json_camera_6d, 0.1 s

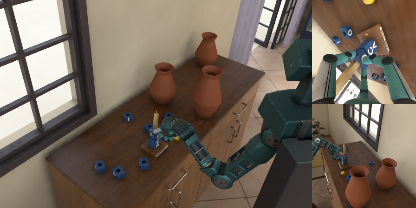R 16 148 1420, -50 40 77, -20 81 -55, 31, tips 0 -32 153, 4 2 143, -30 18 153. Base. Camera 1094, 5 -79 -61
{"arm": {"position": [0.016, 0.148, 1.420], "rotation": [0.839, 0.436, 0.326, -0.205, 0.808, -0.553], "gripper": 0.031, "thumb": [0.000, -0.032, 0.153], "index": [0.004, 0.002, 0.143], "middle": [-0.030, 0.018, 0.153]}, "base": [0.000, 0.000, 0.000]}

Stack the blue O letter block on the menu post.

{"arm": {"position": [0.016, 0.152, 1.423], "rotation": [0.839, 0.436, 0.326, -0.205, 0.807, -0.553], "gripper": 0.016, "thumb": [-0.001, -0.012, 0.146], "index": [0.004, 0.002, 0.143], "middle": [-0.002, 0.008, 0.142]}, "base": [0.000, 0.000, -0.001]}
